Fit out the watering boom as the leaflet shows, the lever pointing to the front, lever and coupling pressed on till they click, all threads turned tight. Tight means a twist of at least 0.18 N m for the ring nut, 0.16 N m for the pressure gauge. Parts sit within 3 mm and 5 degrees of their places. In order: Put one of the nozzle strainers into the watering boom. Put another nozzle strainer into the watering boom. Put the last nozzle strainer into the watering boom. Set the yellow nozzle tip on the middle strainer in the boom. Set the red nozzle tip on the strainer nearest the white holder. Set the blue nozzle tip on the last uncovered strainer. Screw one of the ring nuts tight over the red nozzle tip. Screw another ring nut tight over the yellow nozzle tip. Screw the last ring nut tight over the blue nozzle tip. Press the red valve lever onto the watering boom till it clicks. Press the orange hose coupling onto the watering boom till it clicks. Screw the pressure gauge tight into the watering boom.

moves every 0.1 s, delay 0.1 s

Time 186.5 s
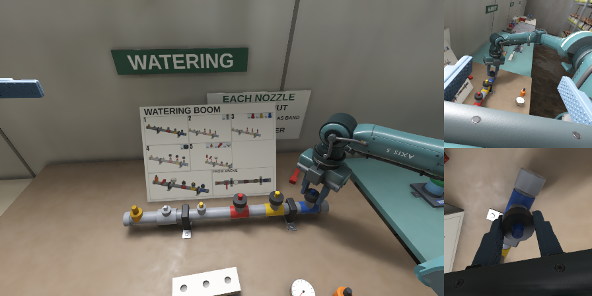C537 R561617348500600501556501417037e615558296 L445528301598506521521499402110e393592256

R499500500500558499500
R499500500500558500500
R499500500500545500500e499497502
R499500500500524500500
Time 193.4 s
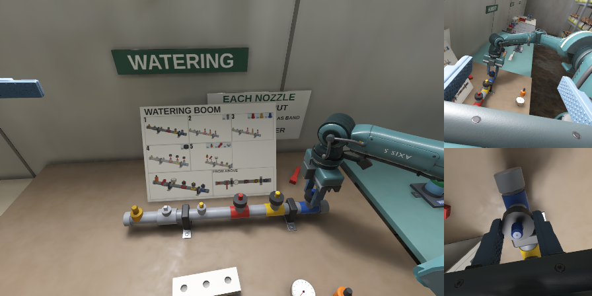C537 R561618348500600500498500400037e615559296 L445528301598506521521499402110e393592256

R502500500500524500500
R501500500500515500500
hold
R500500500
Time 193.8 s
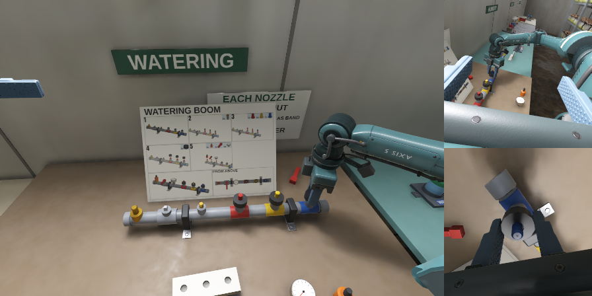C537 R561618348500600500468500405037e615559296 L445528301598506521521499402110e393592256

R500500500500502500500
R500500500500502500510
hold
hold
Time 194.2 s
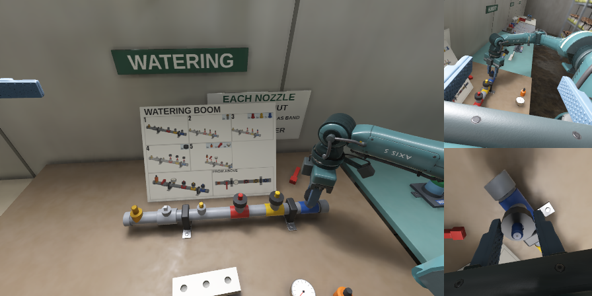C537 R561618348500600500466500406047e615559296 L445528301598506521521499402110e393592256

hold
R500498500
R500487500
R500476500500499500500
R500476500500493500500
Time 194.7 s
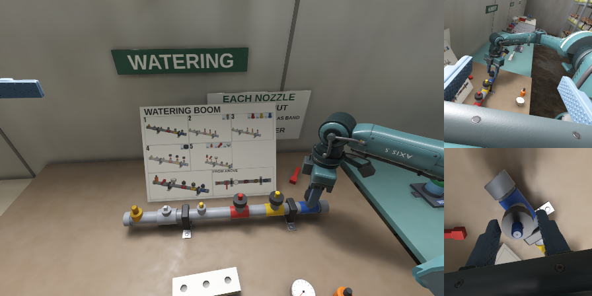C537 R561616348500600500466500406047e615558296 L445528301598506521521499402110e393592256

R500482500499485500500
R500486500499477500500
R500486501499470501500
R500484501499462501500e499492503
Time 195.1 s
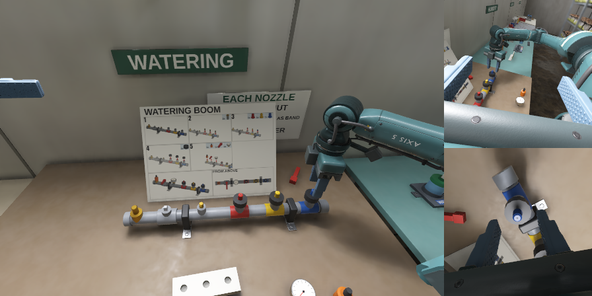C537 R561607348500600500485500401047e615557296 L445528301598506521521499402110e393592256

R500484503499457501500e498493504
R499490508499454501500
R499499513499453502500
R499506516499453503500
